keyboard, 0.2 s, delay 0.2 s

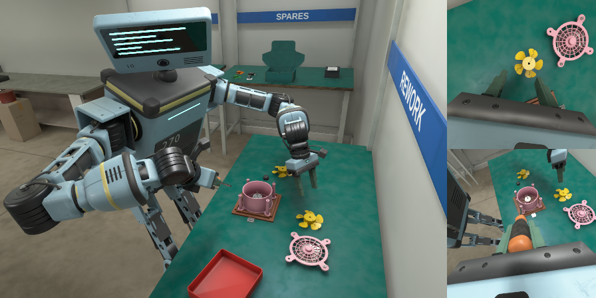R -66 494 701, 38 67 64, 86 0 -51, 30. L 258 640 829, 19 94 -28, -83 0 -56, 58. Base. Camera 751, -3 49 87, 100 6 0

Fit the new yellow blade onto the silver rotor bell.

R> x30 L> a4 r1 w45 q3 z3
